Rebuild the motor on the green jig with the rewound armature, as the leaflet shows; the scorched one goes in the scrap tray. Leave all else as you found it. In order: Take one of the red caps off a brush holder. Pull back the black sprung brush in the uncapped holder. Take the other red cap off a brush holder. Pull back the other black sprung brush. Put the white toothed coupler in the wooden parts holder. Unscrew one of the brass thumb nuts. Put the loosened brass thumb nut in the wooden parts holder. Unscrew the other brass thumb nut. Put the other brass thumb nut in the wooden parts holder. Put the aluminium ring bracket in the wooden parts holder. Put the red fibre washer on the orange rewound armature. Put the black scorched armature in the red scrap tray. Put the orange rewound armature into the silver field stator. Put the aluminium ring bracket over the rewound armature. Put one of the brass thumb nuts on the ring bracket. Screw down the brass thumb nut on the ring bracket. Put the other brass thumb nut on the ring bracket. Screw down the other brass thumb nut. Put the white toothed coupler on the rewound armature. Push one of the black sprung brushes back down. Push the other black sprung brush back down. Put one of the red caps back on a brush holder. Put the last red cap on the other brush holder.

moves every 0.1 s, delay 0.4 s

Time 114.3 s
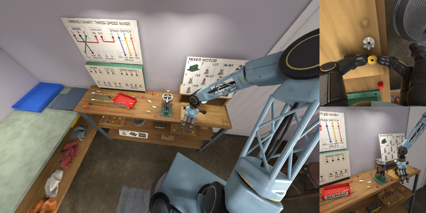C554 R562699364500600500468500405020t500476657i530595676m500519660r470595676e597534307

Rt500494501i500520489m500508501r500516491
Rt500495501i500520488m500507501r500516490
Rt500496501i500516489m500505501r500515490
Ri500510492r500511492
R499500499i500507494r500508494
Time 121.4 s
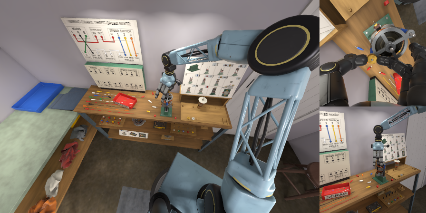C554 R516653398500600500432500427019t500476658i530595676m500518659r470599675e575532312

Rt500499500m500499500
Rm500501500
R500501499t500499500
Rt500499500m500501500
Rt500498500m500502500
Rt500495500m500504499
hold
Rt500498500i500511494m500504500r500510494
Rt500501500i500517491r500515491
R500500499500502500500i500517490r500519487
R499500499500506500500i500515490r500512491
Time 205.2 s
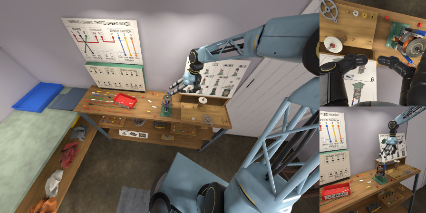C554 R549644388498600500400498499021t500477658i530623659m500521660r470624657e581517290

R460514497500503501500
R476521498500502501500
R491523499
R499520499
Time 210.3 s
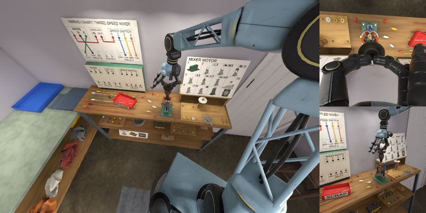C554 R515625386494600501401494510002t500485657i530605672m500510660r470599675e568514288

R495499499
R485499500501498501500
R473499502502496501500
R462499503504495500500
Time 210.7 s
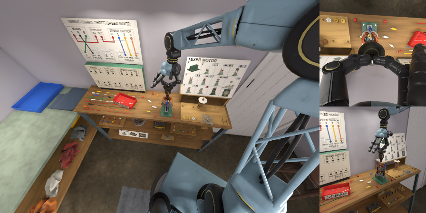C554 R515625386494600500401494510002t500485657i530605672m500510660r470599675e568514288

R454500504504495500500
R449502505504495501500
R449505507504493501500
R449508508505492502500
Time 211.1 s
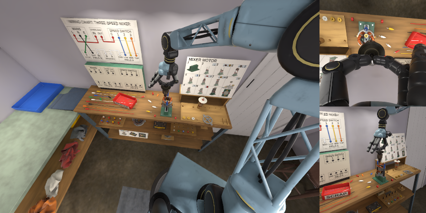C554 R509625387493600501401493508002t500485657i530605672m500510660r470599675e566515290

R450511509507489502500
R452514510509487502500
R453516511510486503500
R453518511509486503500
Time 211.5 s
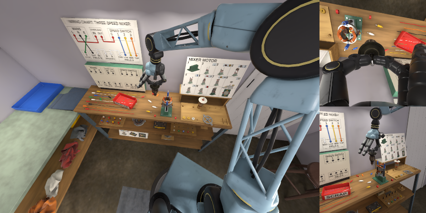C554 R488626390492600506400492499002t500485657i530605672m500510660r470599675e559519296

R453519512509486503500
R453520512510485503500
R454520511510486503500
R455521510508489502500
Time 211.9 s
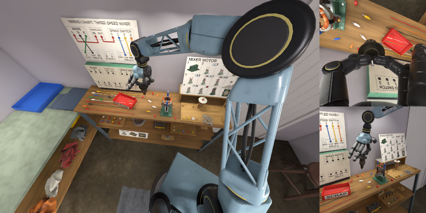C554 R467632395488598515402491480002t500485657i530605672m500510660r470599675e551525304

R455523510506492502500
R456525510505493502500
R459525509505494501500
R463523507505495501500
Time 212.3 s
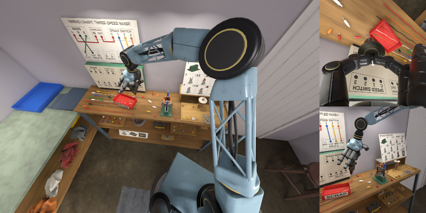C554 R450639399481596522408491461002t500485657i530605672m500510660r470599675e542533312

R469519505504496502500
R479513504504496502500
R488507503
hold
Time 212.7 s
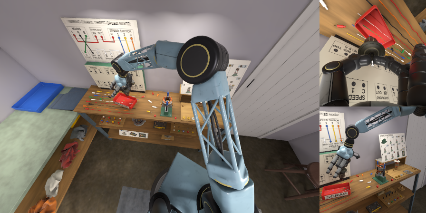C554 R430649404477594526414492450002t500485657i530606672m500510660r470599675e530544319

hold
hold
hold
R499506500500498500500
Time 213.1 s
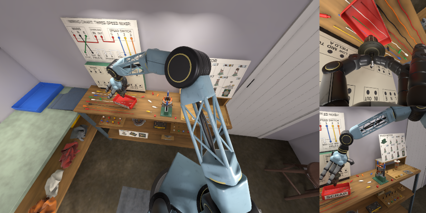C554 R418657407474592529417494444002t500485657i530606672m500510660r470599675e522550322

R498513501500496500500
R498517501
R499515499
R500515498
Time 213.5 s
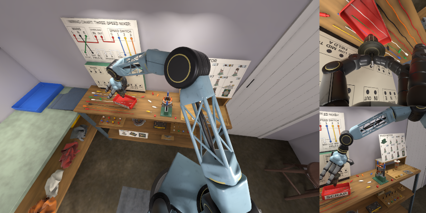C554 R418657407473592529417494444002t500485657i530606672m500510660r470599675e522550322

R501515498
R502515496
R503513493
R505508490
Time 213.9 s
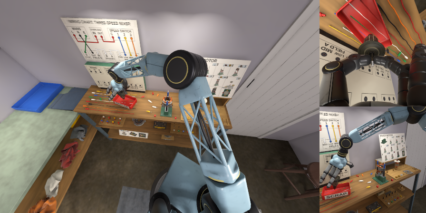C554 R417663407473592528419494441002t500485657i530606672m500510660r470599675e522554325

R508506487
R509508487499500499500
R509509486
R507511488498500498500
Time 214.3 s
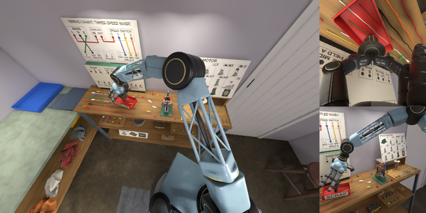C554 R418670406472592528419494441001t500485657i530606672m500510660r470599675e521556325

R506513490497500498500
R503517494496500497500
R501517497496500497500
R500516498496500498500
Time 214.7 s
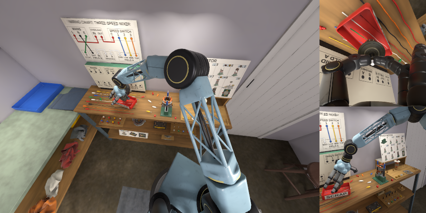C554 R421672401473592528419494442001t500485657i530606672m500510659r470599675e522552324

R500516499497500498500
R500516499497500498500t500511494m500484491
R499516498498500498500
R500514499498500499500
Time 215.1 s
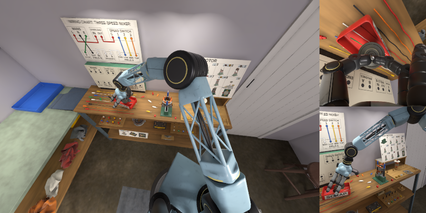C554 R423678399476594523419494442001t500485658i530606672m500509659r470599675e522555325

R500513498498500499500
R499510499
R499508499499500499500
R500505498e503510508
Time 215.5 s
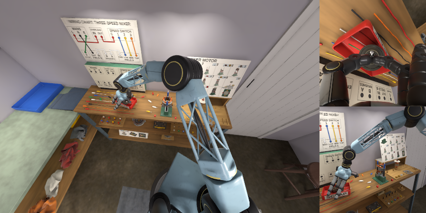C554 R423684399479596519419494442000t500485658i530606672m500509660r470599675e520560328

hold
hold
hold
R500500499
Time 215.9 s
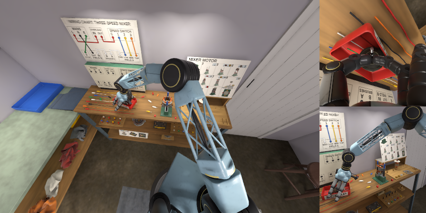C554 R423689399480596517419493442000t500485658i530606672m500509660r470599675e519564330

hold
hold
hold
R500499499
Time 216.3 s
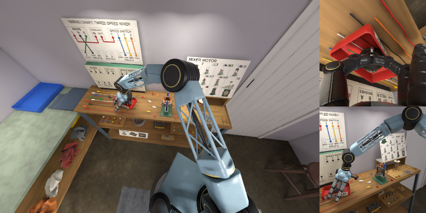C554 R423689399480597517418493442000t500485658i530606672m500509660r470599675e520564331

hold
hold
hold
R500499499
hold
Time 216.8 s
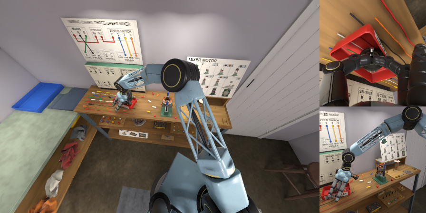C554 R423689399480597517419493442000t500485658i530606672m500509660r470599675e520564331

hold
hold
hold
R500501498t500506496i500501499m500490495
Rt500501500i500501500m500499500
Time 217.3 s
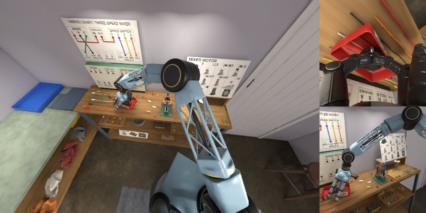C554 R423689399480597517419493442000t500486658i530606672m500509660r470599675e520564331

Rt500499500i500501500m500501500
hold
Rt500498500m500502500
Rt500498500m500502500
Rt500494500m500505500
Rt500491499i500509494m500509499r500512492
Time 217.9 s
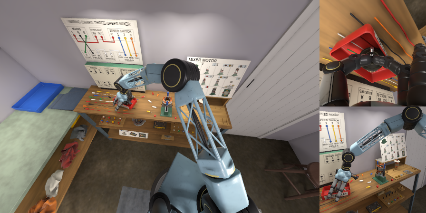C554 R423689399480597517419493442000t500485659i530605672m500509661r470599675e520564331

Ri500511492m500510500r500515491
Rt500496500i500508494m500508500r500516490
Rt500499500i500511491m500505500r500513490
Rt500501500i500510491m500502500r500507494
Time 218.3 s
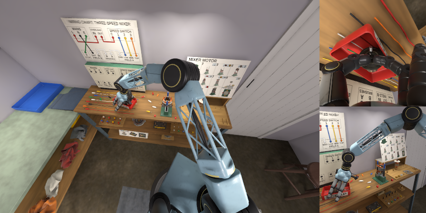C554 R423689399480597517419493442005t500483659i530605672m500511660r470599675e520564331

Rt500501500i500508493r500505496
Ri500505496m500499500r500503497
Rr500505496
Rr500505496
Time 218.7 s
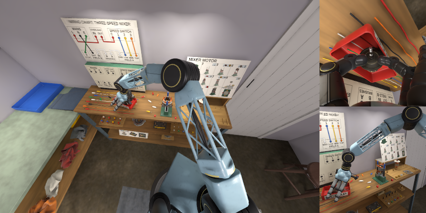C554 R423689399480597517419493442022t500476658i530616664m500521660r470617664e520564331

R501499498r500508493
R503495494r500504496
R505484491r500502498
R505469490499501499500
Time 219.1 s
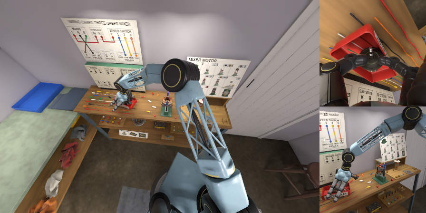C554 R423689399480597517419493442021t500477658i530625656m500521660r470618663e520564331

R506455491498503499500
R509446493498504499500
R518446493497504498500
R533454493496506498500
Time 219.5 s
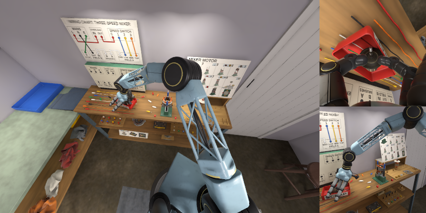C554 R424686397480597517419493442021t500477658i530625657m500521660r470624657e521561329

R547465494495507498500
R556474495496507498500
R558480495496506498500
R559482495496506497500
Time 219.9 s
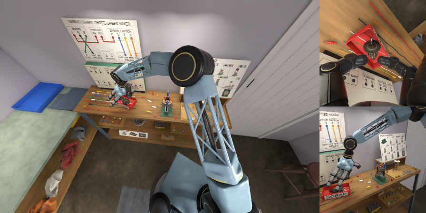C554 R429665394483597516416493447021t500477658i530625657m500521660r470625657e527549323

R560482495495506497500
R560482495495506498500
R561483495496507498500
R561484495496507498500
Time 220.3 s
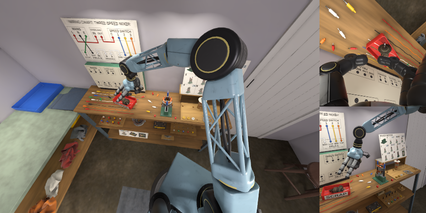C554 R451653392486598512411493455021t500477658i530625657m500521660r470625657e542537316

R561486495496506498500
R562490497496505498500
R563494497496504498500
R563496498497504498500
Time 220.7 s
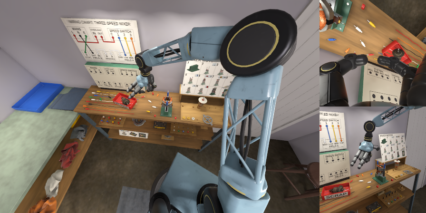C554 R477645391489599508407493464021t500477658i530625657m500521660r470625657e556527308

R563498499498503498500
R562501498498503499500
R562503498498503499500
R562503499498503498500
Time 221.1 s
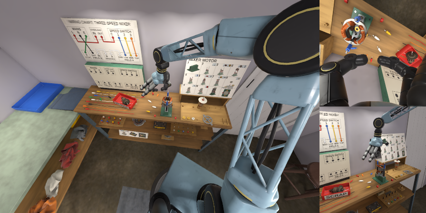C554 R503640390492600504404493471021t500477658i530625657m500521660r470625657e568521300

R562504499498503498500
R562506499498504499500
R561510500498503499500
R559516501
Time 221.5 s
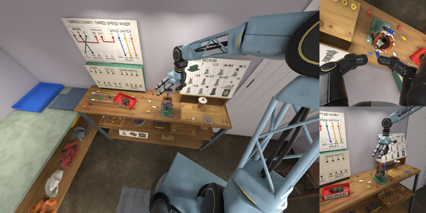C554 R530640390493600502403494476021t500477658i530625657m500521660r470625657e578519293

R557522502
R556527502
R550527502
R540524502
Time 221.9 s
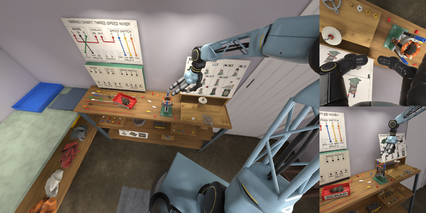C554 R553642390495600500402495480021t500477658i530625657m500521660r470625657e588519291

R530519501
R521513501
R512508500
R505504499
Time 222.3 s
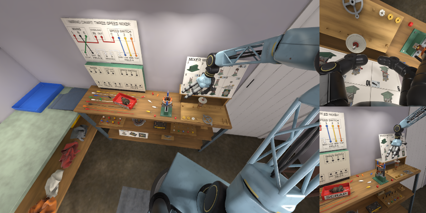C554 R580653392495600499402495481021t500477658i530625657m500521660r470625657e598524293

hold
hold
hold
hold
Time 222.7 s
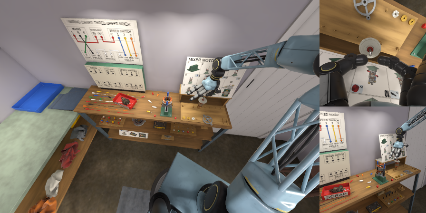C554 R590659393495600499402495481021t500477658i530625657m500521660r470625657e603527295

R499508499
R499516499
R500518499
R500515499
R499511499
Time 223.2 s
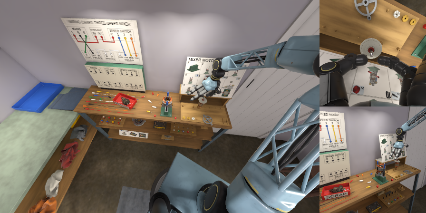C554 R590660393495600499402495481021t500477658i530625657m500521660r470625657e603527295

R499509499
R499506499
hold
R500501499
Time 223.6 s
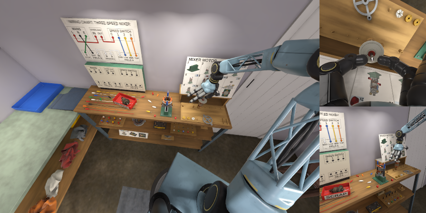C554 R590666393495600499402495481021t500477658i530625657m500521660r470625657e604530298

hold
hold
hold
hold
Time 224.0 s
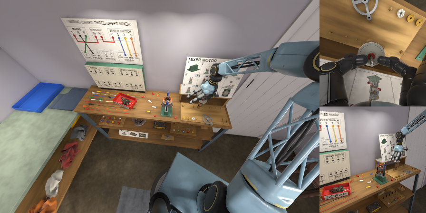C554 R590669393495600499402495481021t500477658i530625657m500521660r470625657e605531299

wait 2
R499501499t500503500m500497500
Rt500505500m500495500
hold
Rt500504500m500495500
Rt500503500m500495500
Rt500503500m500495500
Rt500504500m500495500
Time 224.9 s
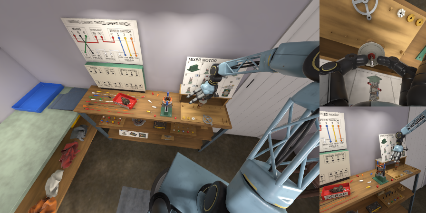C554 R590669393495600499402495481016t500479658i530625657m500518660r470625657e605531299

Rt500501500m500495500
Rt500501498i500499501m500497498r500499501
Rt500505496i500496503m500491494r500494505
Rt500509494i500492506m500486490r500493506
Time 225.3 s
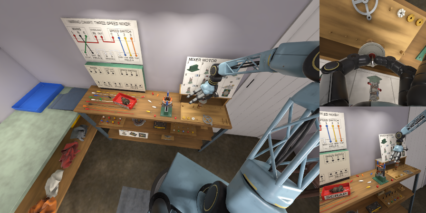C554 R590669393495600499402495481007t500483658i530625657m500513660r470625657e605531299

Rt500510494i500493506m500486491r500492506
Rt500511495i500492506m500485492r500492506
Rt500510495i500492506r500492506
Ri500492506m500485491r500492505
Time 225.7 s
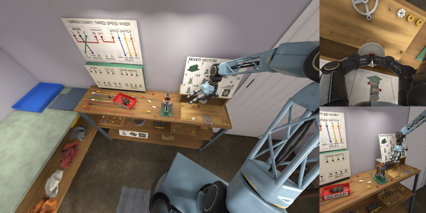C554 R590669393495600499402495481003t500484657i530622660m500510659r470621660e605531299

Ri500492505m500484491r500492505
Ri500492505r500492505
R500497499i500495503r500492505
R500493499i500495503r500492505
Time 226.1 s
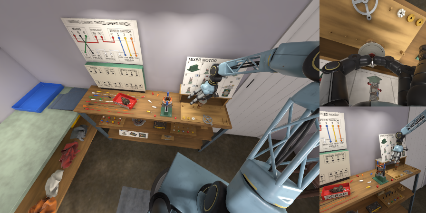C554 R590669393495600499402495481002t500485657i530612667m500510659r470612667e605531299

R499487499
R499482499
R499476499500500501500r500499500
R500473499
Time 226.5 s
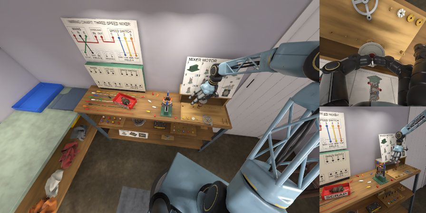C554 R590669393495600499402495481002t500485657i530604672m500510660r470602673e605531299

R496468498500501501500
R489462496499502501500i500499500m500484490r500498500
R478457493500503501500
R467459490500505500500
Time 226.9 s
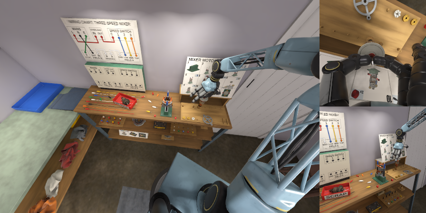C554 R590660393495600499402495481002t500485657i530601674m500510660r470597676e604528296

R459462488500506500500i500497501r500499501
R456464488499506500500
R455467488499507500500i500496501
R452472490500508500500
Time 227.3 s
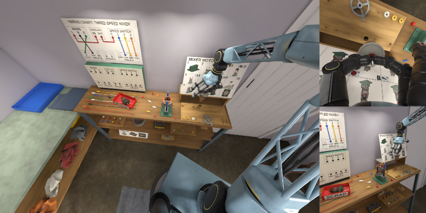C554 R585647391494600499402493483002t500485657i530600674m500510660r470595676e599522289

R448480493500508500500
R445488495499507501500
R444495498499507501500
R444499499500508500500
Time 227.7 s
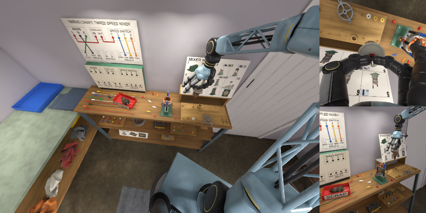C554 R568631387494600500400494493002t500485657i530596676m500510660r470595676e588514281

R445500500500507500500
R448500502
R457501503
R468501503
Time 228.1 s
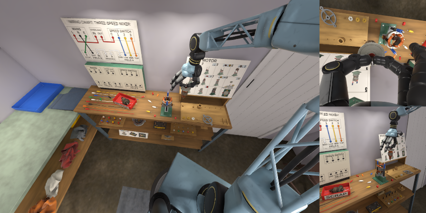C554 R542626385494600500400494506002t500485657i530595676m500510660r470595677e579512280

R477500501
R483500501
R489499501
R494499500
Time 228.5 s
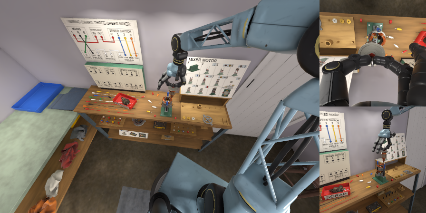C554 R521626386494600500401494511002t500485657i530595676m500510660r470595677e572514286

hold
hold
hold
hold
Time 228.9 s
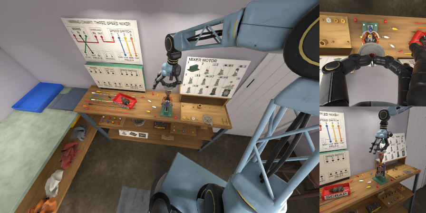C554 R515626387494600500401494511002t500485657i530595676m500510660r470595677e570515289

hold
R499499498
Re506504507
hold
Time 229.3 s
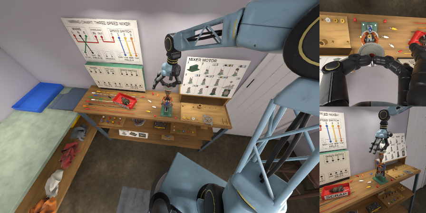C554 R515626387494600500401494511002t500485657i530595676m500510660r470595677e569515289

R500500499
hold
hold
R500508498
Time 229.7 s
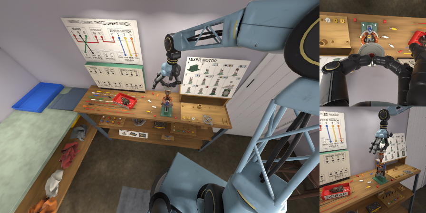C554 R515626386494600501401494511002t500485657i530595676m500510660r470595677e570515289

R500517498
R500523499
R500524499
R499524498
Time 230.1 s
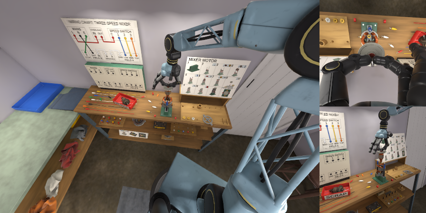C554 R515627387493600501401493511002t500485657i530595676m500510660r470595677e570515290

R499523498
R500521498
R501517498
R500509498
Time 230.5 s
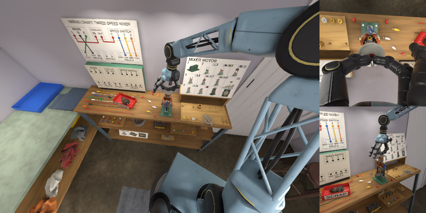C554 R515637386494600500401494511002t500485657i530595676m500510660r470595677e571517293

hold
hold
hold
R500500499
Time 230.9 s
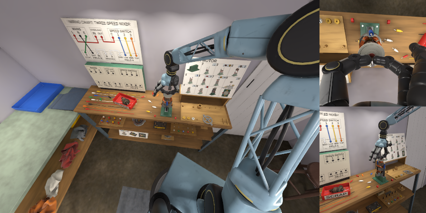C554 R515645386494600500401494511002t500485657i530595676m500510660r470595677e571520297

R500503499
R500505499
R499505499
R499505499
